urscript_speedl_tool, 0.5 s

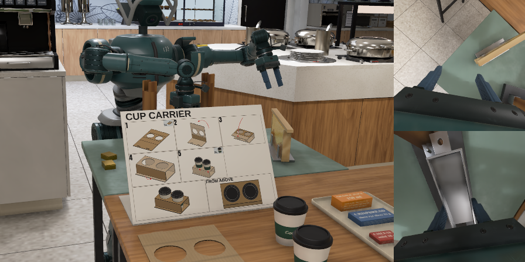R -31 455 1664, 1 100 -1, 70 -1 -71, 53. L 334 350 1980, 32 90 -29, -66 -1 -76, 80. Base. Camera 572, 1 27 96, 100 -3 0

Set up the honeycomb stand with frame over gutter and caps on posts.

speedl(in_tool([0.000, -0.044, 0.010, 0.00, 0.00, 0.00]), a=5) # right
rq_move(162) # right
speedl(in_tool([0.000, 0.000, 0.000, 0.00, 0.00, 0.00]), a=5) # left
rq_move(70) # left
set_base([0.000, 0.000, 0.000])
